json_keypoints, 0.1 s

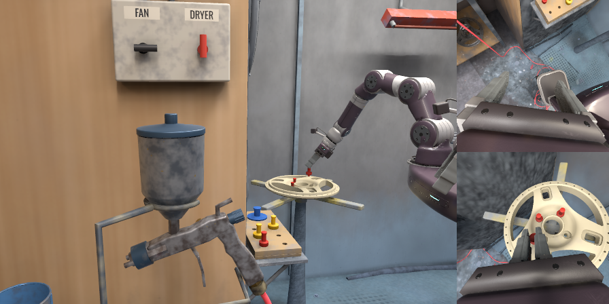R 412 -546 107, 59 -15 -79, -26 -96 -2, 13. L 244 316 272, 39 -20 -90, -44 -90 0, 94. Base. Camera 632 1087 473, 10 -98 -19, -100 -10 0
{"right": {"points": [340.4, -528.4, 202.2, 416.2, -530.0, 107.6, 407.3, -562.2, 107.0]}, "left": {"points": [197.1, 340.1, 379.5, 218.9, 265.3, 271.9, 269.5, 367.4, 271.6]}, "base": [0.0, 0.0, 0.000]}

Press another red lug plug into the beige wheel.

{"right": {"points": [331.2, -575.4, 196.4, 403.6, -593.4, 101.9, 396.0, -611.9, 101.7]}, "left": {"points": [197.0, 340.0, 379.4, 218.8, 265.4, 271.7, 269.4, 367.6, 271.5]}, "base": [0.1, 0.1, 0.000]}
